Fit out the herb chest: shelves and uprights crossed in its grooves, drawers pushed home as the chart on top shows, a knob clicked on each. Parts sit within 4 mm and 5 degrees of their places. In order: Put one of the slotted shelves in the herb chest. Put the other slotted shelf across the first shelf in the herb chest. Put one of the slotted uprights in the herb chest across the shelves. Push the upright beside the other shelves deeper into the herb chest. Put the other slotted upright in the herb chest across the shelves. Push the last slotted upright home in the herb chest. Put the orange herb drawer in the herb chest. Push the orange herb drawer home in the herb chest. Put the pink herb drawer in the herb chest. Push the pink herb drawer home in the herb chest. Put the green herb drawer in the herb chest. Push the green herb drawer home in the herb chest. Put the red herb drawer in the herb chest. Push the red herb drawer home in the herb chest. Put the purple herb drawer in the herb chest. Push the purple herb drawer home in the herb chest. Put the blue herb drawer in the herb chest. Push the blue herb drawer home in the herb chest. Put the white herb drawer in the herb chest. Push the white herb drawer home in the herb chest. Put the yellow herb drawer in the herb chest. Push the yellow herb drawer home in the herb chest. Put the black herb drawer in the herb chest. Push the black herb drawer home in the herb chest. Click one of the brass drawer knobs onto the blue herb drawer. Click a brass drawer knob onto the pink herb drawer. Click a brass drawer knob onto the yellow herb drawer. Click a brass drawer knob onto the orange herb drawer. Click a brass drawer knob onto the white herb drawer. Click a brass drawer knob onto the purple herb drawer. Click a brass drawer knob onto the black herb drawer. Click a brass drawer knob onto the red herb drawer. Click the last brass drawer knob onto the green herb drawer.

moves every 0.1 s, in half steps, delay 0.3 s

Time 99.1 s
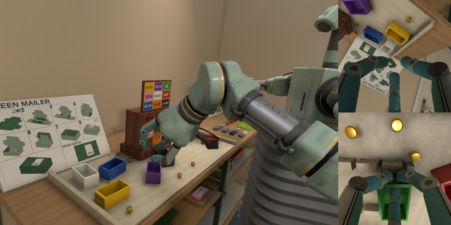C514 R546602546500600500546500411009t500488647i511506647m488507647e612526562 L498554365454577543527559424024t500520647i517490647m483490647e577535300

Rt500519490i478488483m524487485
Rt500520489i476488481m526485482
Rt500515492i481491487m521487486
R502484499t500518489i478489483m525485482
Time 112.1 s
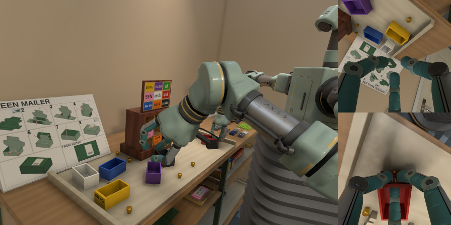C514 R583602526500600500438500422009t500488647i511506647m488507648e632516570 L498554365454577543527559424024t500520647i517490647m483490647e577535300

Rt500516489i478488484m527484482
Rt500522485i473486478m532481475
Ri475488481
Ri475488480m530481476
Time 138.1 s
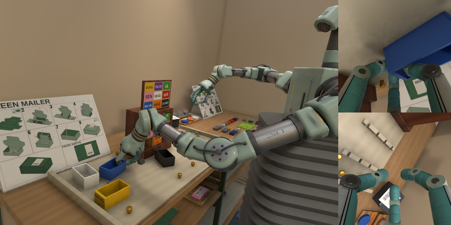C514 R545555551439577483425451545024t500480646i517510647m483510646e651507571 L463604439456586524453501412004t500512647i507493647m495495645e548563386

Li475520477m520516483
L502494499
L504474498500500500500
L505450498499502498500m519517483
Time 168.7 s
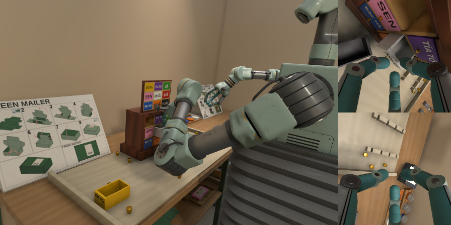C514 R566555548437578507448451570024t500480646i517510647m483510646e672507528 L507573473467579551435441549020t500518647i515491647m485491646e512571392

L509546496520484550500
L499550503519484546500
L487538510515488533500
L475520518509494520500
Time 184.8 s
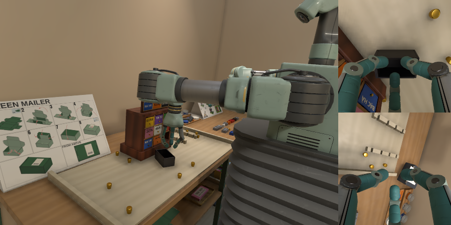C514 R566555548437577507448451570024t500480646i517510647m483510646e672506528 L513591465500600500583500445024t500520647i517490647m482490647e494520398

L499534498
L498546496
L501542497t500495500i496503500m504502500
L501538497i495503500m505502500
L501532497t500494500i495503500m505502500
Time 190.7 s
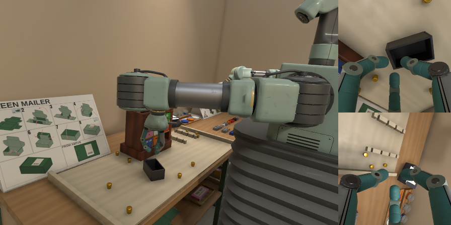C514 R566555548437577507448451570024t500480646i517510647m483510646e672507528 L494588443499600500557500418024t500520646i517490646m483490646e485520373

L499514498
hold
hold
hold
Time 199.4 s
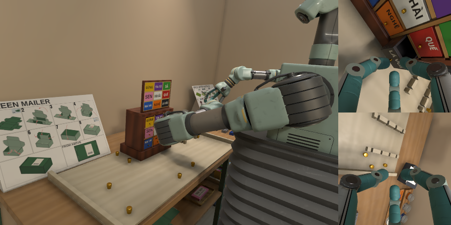C514 R566555548437577507448451570024t500480646i517510647m483510646e672507528 L520587484438565544448424539019t500518647i515491646m486491646e509554406

L465514525
L455502531
L454496530
L462494524
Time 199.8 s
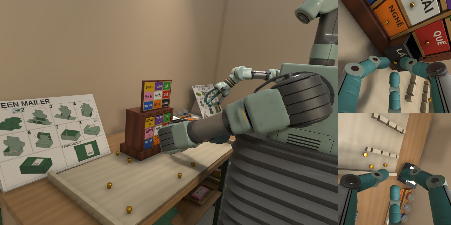C514 R566555548437577507448451570024t500480646i517510647m483510646e672507528 L518595485427542554466409525021t500518647i516491646m484490646e512561404

L477496513
hold
L497496499
Lt500503501
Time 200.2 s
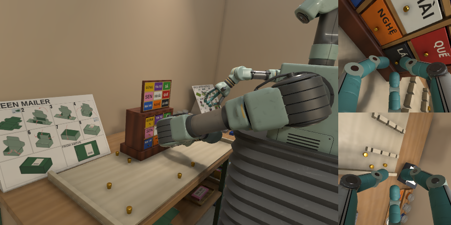C514 R566555548437578507448451570024t500480646i517510647m483510646e672507528 L511595490426541554467409524021t500518647i516491646m484490646e510556406

hold
hold
R481482478504504498500t500502499i497498499m503498499 L519494483499500498500t500504501
R459464457505508498500t500505498i493496497m507496497 L538490467495500494500t500506502i501499500m499500500
R428440429509514496500t500501499i498499499m502499499 L550488455483500477500t500504501e499512487
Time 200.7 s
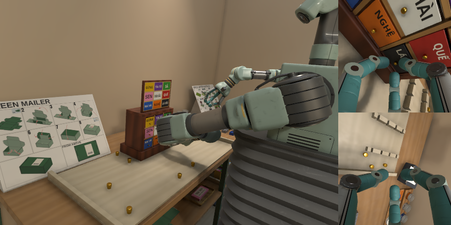C514 R566555548437577507448451570024t500480646i517510647m483510646e672507528 L510595491427541554467409524020t500516646i516491646m484490646e510555406

R409424410512520497500t500499501i502501501m498501501 L546486451470500459500t500501500e489494490
R399414399510524498500 L539486450458500440500t500499499e480474494
R397410398506528499500 L538486448447500427500
R397408399503532501500 L542484442442500421500t500499500
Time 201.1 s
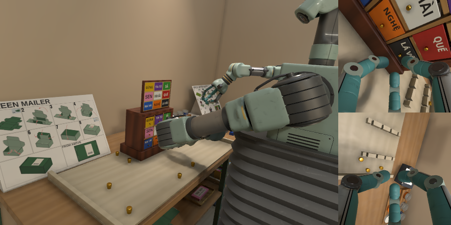C514 R558549541439578513451450571016t500483645i513508645m486508645e666503529 L516594486430549552460413529024t500521647i517490646m484490646e510557404

R396408400499534503500 L550482436441500419500
R397410398494536507500e353382442 L559484423443500423500
R396412396491538509500 L564484414449500431500
R395418394487540510500 L564488414461500447500
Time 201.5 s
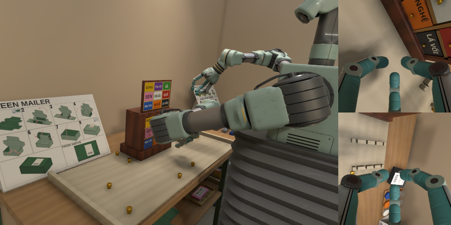C514 R540534525443578526462447576021t500481647i516509646m484509646e644486529 L523593477459586531431449551024t500520646i517490646m483490646e506552403

R391426391483542512500 L556494424475500465500
R390438392479546516500 L540514447485500482500
R390450394476546520500 L524528470493500490500
R399466407476542520500 L511528486
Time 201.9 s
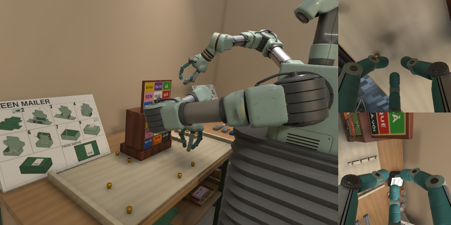C514 R522520508447577534483450585021t500481647i516509646m484509646e620465518 L535592462494600505420492559024t500520647i517490646m483490646e501543402

R412480428480536518500
R432500461486524513500
R449516490491514509500
R472516506
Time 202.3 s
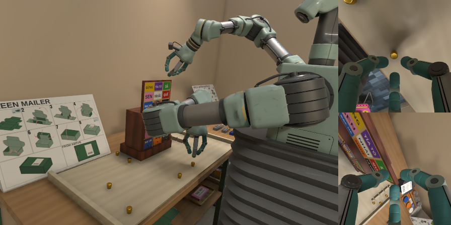C514 R503512491449577538511462592021t500481647i516509646m484509646e599455499 L539596457500600500420500560024t500520647i517490646m483490646e500545399

R488510508
hold
hold
hold
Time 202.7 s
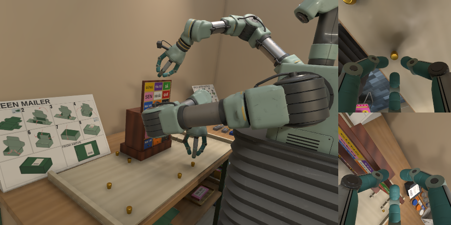C514 R495514489449577538521468592021t500481647i516509646m484509646e589456493 L539596457500600500420500559024t500520647i517490646m483490646e500545399

hold
hold
hold
R503498501
L503498501
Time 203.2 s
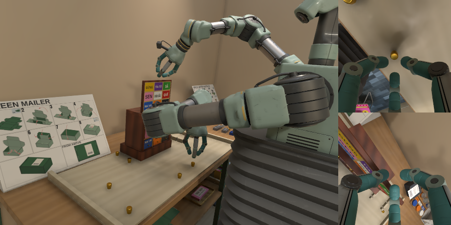C514 R495515489448577538521468592021t500481647i516509646m484509646e589457493 L539596457500600500420500559024t500520647i517490646m483490646e500545399

hold
hold
hold
R504506498 L503516497e507524497
R504512498 L502532495e512538492
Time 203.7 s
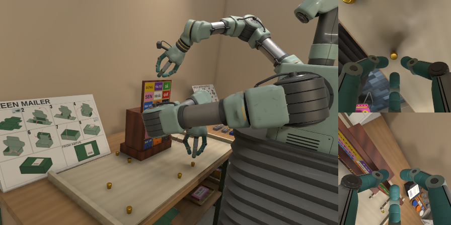C514 R495515489448577538521468592021t500481647i516509646m484509646e589457494 L539596457500600500420500559024t500520647i517490646m483490646e500545399

R502518499 L502544495e516546491
R501514497 L501542497t500496500i497502500m503502500e516542491
R501512497 L501538497t500495500i496502500m504502500e516538491
R503510497 L501532497501500502500t500495500i496502500e515532493
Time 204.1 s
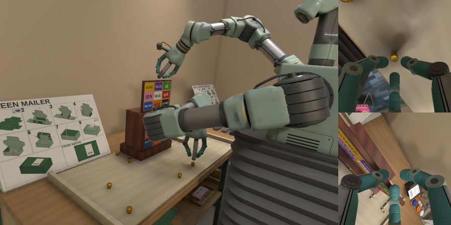C514 R495516489448577538521468592021t500481647i516509646m484509646e589457494 L539600457501600500420500559024t500520647i517490646m483490646e501548399

L501520497t500495500i496503500m504502500
R503508501t500498501 L502510499t500495500i496503500m504502500
R503508501 Lt500498499i498502499m502502499
Rt500496502 Lt500494496i492505495m508505495
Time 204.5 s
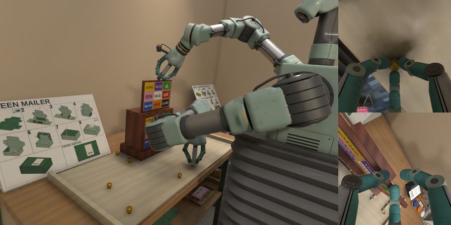C514 R495518489448576538521468592020t500483646i516509646m484510646e589458494 L539606457500600500420500559015t500515647i513492646m486492646e503554397

Lt500489494i485508491m514509491
Rt500495502m499499501 Lt500488493i484509490m516509490
hold
Rt500494502m498499501 L502498499t500489494
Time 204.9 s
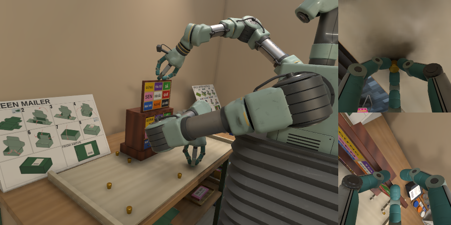C514 R495518489448576538521468592020t500483646i516509646m484510646e588458494 L539607457500600500420499560012t500513646i512493646m488493646e504555397

Rt500494503m498499501 Li485508491m515509491
Rt500494503
Rt500493503m497499501 L500486500
L500462500
L490446502
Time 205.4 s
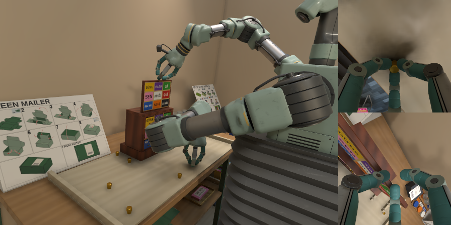C514 R495518489448576538521468592020t500483646i516509646m485510646e589458494 L539607457500600500420500560011t500513646i512493646m488493646e504556397

Rt500492503 L473444503
Rm496499500 L443458504502500505500
Rt500492503 L408472506511500515500e476488467
Rt500492503m496500501 L389484506523500531500e480514450
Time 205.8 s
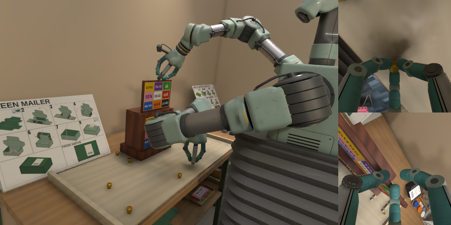C514 R495518489448576538521468592020t500483646i516509646m485509647e589458494 L539603457500600501420499560011t500513646i512493646m488493646e502552397

L386492505539500553500e486538436
Rt500491503 L401494503548500568500e498556433
L421496501555500578500e509568432
L441496500558498579500e511564438
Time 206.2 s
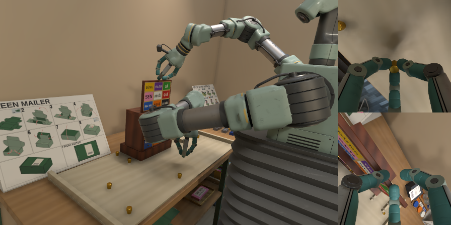C514 R495518489447576538521468593020t500482646i516509646m484509646e589458494 L525597458492600506420490559011t500513646i512493646m488493646e498548393

L456498500557500577500e515560445
Rt500491503 L464500499556500576500t500489495i484507491e515550451
Rt500490504m497501502 L467502500556500576500e518544461
L470502501556500576500e516536473
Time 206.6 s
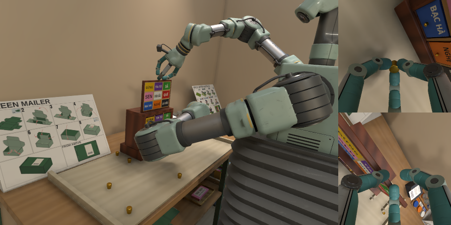C514 R495518489448576538521468592020t500482646i516509646m484509646e589458494 L508597460453582534434442549011t500513646i512493646m488493646e498558382

Rm496502502 L472500502552502571500
L475500503546502563500
L474500510534502546500
L472500517522502529500
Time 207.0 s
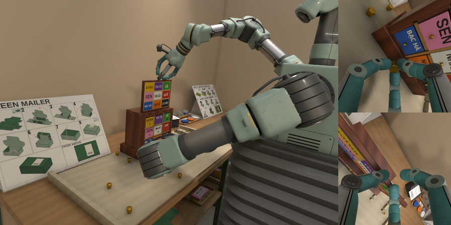C514 R495518489448576538521468592020t500482646i516509646m484508647e589458494 L501596460425539554468408523011t500513646i512493646m488493646e501566375

Rt500489503m496502501 L477498517511502515500
L486498508
Rm496502501
Rt500489504
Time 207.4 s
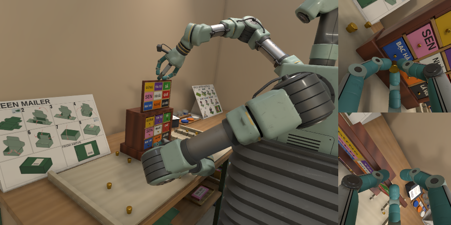C514 R495518489448576538521468592021t500482646i516509646m484509647e589458494 L496596462419503559498400502011t500513646i512493646m488493646e504570375

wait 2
L496498502
L492498506
L488498508
Rm497501501 L490496507
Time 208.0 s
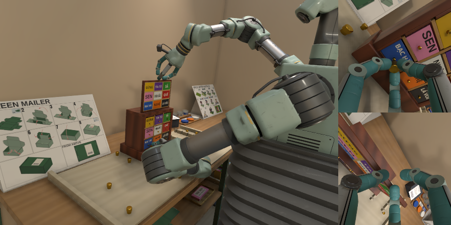C514 R495518489448576538521468592022t500481646i516509646m483510647e589458494 L494596463420500560500400500011t500513646i512493646m488493646e503569375

Rm498501501 L492498506
L494498505
hold
Rt500490503
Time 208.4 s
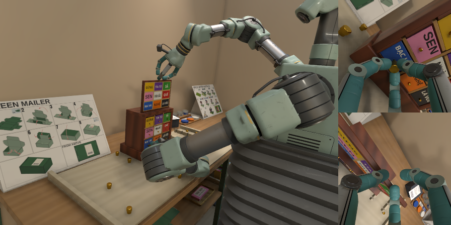C514 R495518489448576538521468592022t500481646i516509646m483510647e589458494 L492596464420500559500400500011t500513646i512493646m488493646e503568376

L500498500
hold
hold
L498498501
Rm498500501 L495498504
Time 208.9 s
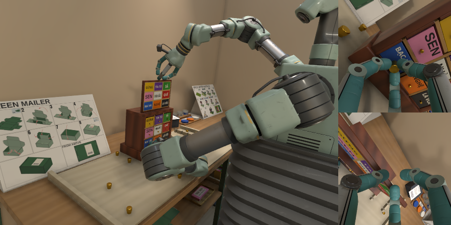C514 R495518489448576538521468592022t500481646i516509646m483510647e589458494 L491596465420500559500400500011t500513646i512493646m488493646e503568377

L494498505
Rt500491504m499500501 L494498505
Lm516508491
hold
Rm499499501
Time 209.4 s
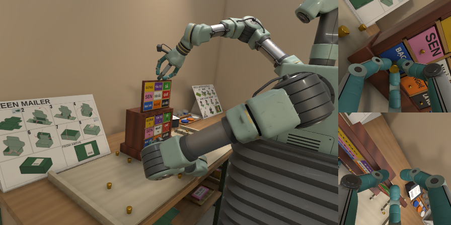C514 R495518489448576538521468592022t500481646i516509646m483510647e589458494 L491596465420500560500400500011t500513646i512493646m488493646e503567377

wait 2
Rt500491503 Lt500495498i492504496m508504496
Rm498499500 L497498503t500500501i499500500m501500500
Lt500501500i501499500m499499500
L498498501t500503500i502499500m498499500
L500498500t500503499i503498500m497498500
Rt500491503m498498500 Lt500509500i507496500m493496500
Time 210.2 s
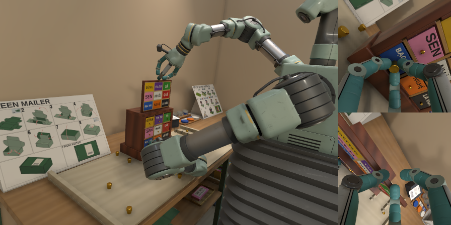C514 R495518489448576538521468592021t500482647i516509646m484510647e589458494 L491596465420500560500400500013t500514647i513492646m487493646e503567377

Rt500491502 L505498496
L508498494
L517498488
Rm498499500 L523498483e504506494
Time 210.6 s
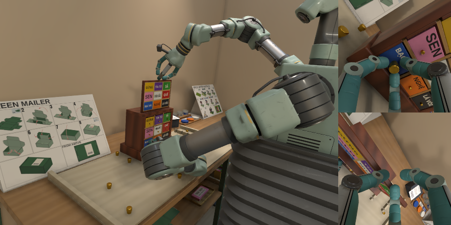C514 R495518489448576538521468592021t500482646i516509646m484510647e589458494 L491596465420500560500400500025t500520646i518490646m483490646e503567377

L524496480499500498500
L520496482497504493500t500496500i497502500m503502500
L521494479489512476500t500497499i497502499m502502499
Rt500498501i497498499m502498499 L525492473481522458500t500493498i492505497m508505497
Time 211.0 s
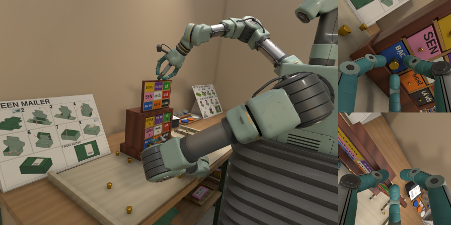C514 R495518489448576538521468592021t500481646i516509646m484509646e589458494 L493596463420500560500400500032t500524647i521488646m480488646e503568376

Rt500503499i493496497m506496497 L528486465470532439500t500499500i499501500m501500500e430400446
Rt500503499m506496497 L528484461464538426500t500496498i495503498m505503498e417362439
L529484458459540420500t500502501i502499502m498499502e421336437
Rt500495503i506503502m495503502 L534484458456540417500t500498500i498501500m502501500e435324439
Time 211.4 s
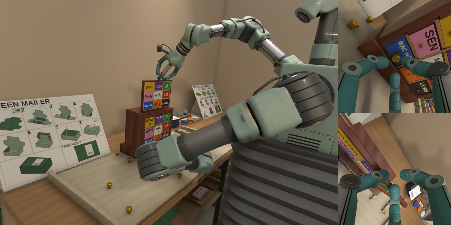C514 R495518489448576538521468593019t500482645i515508646m485509646e589458494 L497596460426517565484402508021t500519645i516491645m484491645e500565372

Rt500493504m494504503 L538484454452536414500t500495499i494503498m506503498e453318449
Rt500492505 L542480452449532417500t500502501i502499501m498499501
Rt500492504m497502502 L542478452449522426500
Rt500492504 L541478455449514440500e501338537
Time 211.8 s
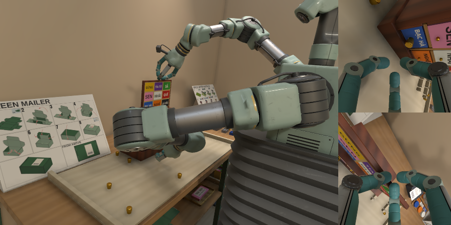C514 R494518488448576538521468593013t500485644i513507645m487507644e588458494 L502595453460561569448423538019t500518646i515491645m485491645e487541361

Rm497501502 L540480458447504451500e512358560
Rt500491504 L547482453438492469500e518388579
L553484447431484483500e526418596
Rt500490503 L555488447432480500500e526448602
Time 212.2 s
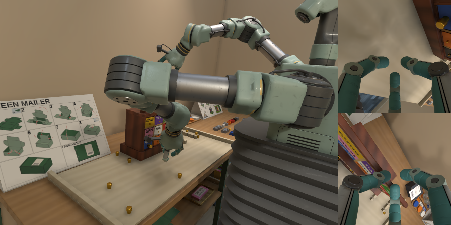C514 R495518489448576538521468592019t500484646i517509646m485509646e589458494 L511594443500587549431465563023t500520647i517490646m483490646e483512358

Rt500490503m497501501 L546496455441480511500e528462601
Rt500489503m496501501 L531514471460486514500e526484587
L517528484477492508500e516508559
L506526493
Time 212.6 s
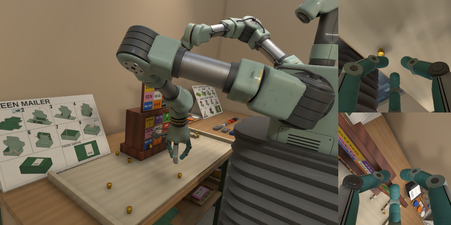C514 R495518489448576538521468592020t500483646i517509646m485509647e589458494 L520592433505599514423495563024t500520647i517490646m483490646e487496372

Rt500490504m496501501 L501514497496498502500
Rt500490504
Rt500489504
hold
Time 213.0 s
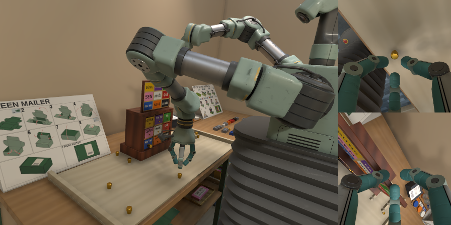C514 R495518489448576538521468592021t500482646i517509646m484509646e589458494 L522596430500600500420500560024t500520647i517490646m483490646e490495383

Rm497501501
L503510501
Rt500488504 L504528500
L504540500e488558497
L504544498t500499500i499500500m501500500e485564491
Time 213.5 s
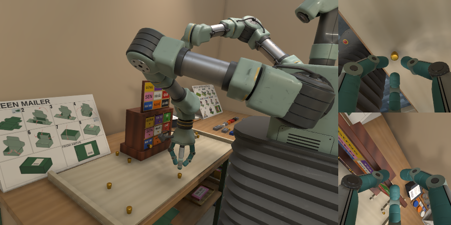C514 R495518489448576538521468592021t500482646i517509646m483510646e589458494 L522596430500600500420500559024t500520647i517490646m483490646e490495384

L502540499t500495500i496502500m504502500e491558495
Rt500488504 L501538497e496540502
L502528499t500495500i496503500m504502500
Lt500495500i496503500m504502500
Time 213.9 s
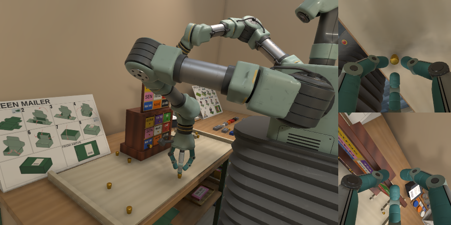C514 R495518489448576538521468592022t500482646i517509646m483510647e589458494 L523602431500600500420500559024t500520647i517490646m483490646e489503384

Lt500495500i496503500m504503500
Rm498500501 Lt500497499i496502498m504503498
Lt500493496i490506494m510506494
Lt500488493i484509490m515509490
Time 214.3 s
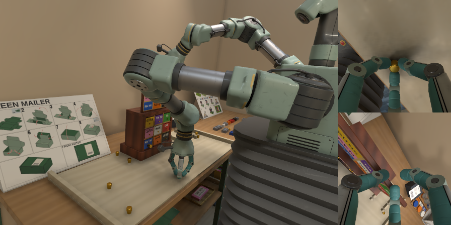C514 R495518489448576538521468592022t500482646i517509646m483510647e589458494 L523607430500600500420500559014t500514647i513492647m487492647e488508385

Lt500488493i484509490m516509490
hold
Rm498499501 Lm515509491
Rt500489503
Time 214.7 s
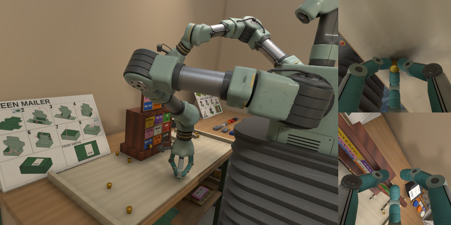C514 R495518489448576538521468592022t500481646i517509646m483510647e589458494 L523607430500600500420500559011t500513646i512493646m488493646e488508385

L500494500
L500472500
L495450504
Rt500490504m498500501 L483436516503502501500
L468436536503506503500
L447438561510514513500
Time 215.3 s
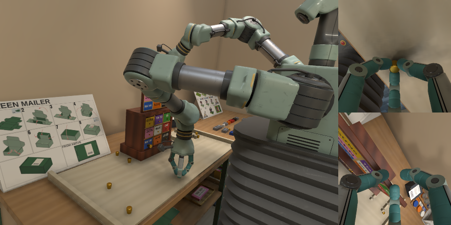C514 R495518489448576538521468592022t500481646i517509646m483510647e589458494 L523605430500600500420500560011t500513646i512493646m488493646e488507385

L435444580518522529500
Rt500490503m498499500 L433452581529530550500
L441460573538534569500
L454470558543532581500
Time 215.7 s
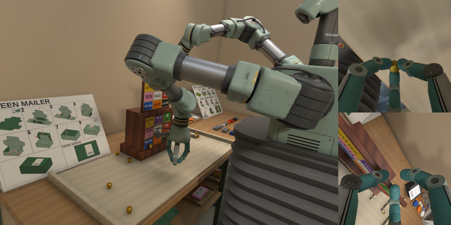C514 R495518489448576538521468592022t500481646i517509646m484510647e589458494 L516595438496600504423494563011t500513646i512493646m488493646e489499384

L465476549547530589500e517532558
Rt500491504 L474482540547524593500e520560574
L480484533547520593500e526590581
L485486531546516591500e528616575
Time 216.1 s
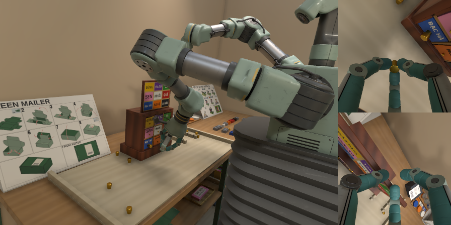C514 R495518489448576538521468592022t500481646i517509646m483510647e589458494 L505588450460588527446454570011t500513646i512493646m488493646e492495389

L488490527542514588500e523640551
L489492525537510582500e511660510
Rt500491503 L489498520531506574500e503662477
L481500517522502554500e502620471
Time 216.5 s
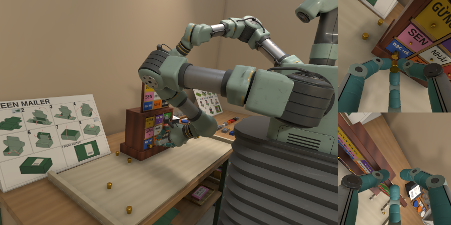C514 R495518489448576538521468592021t500482646i517509646m483510647e589458494 L499584457428546552490419557011t500513646i512493646m488493646e496508401

L473502519516500535500e503564483
L478500514e503520497
Le502500504
Rm499499501 L496500502
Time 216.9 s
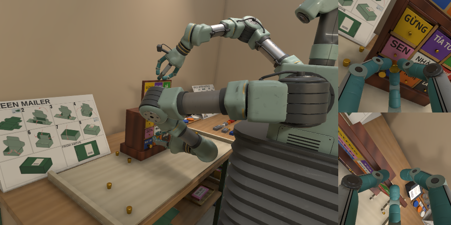C514 R495518489448576538521468592021t500482646i517509646m483510647e589458494 L496583461420505559525413542011t500513646i512493646m488493646e497533401

hold
Rt500491503
L502498499
L500498500
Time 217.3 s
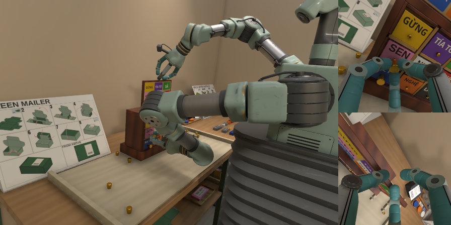C514 R495518489448576538521468592021t500482646i517509646m484509647e589458494 L494583463420500559529413540011t500513646i512493646m488493646e498536400

Rm498499500 L495498504e501498502
L491500509e501498502
L489500509e500498500
L490500507e500498500
Rt500491503 L492498506e499500498
Le500500500
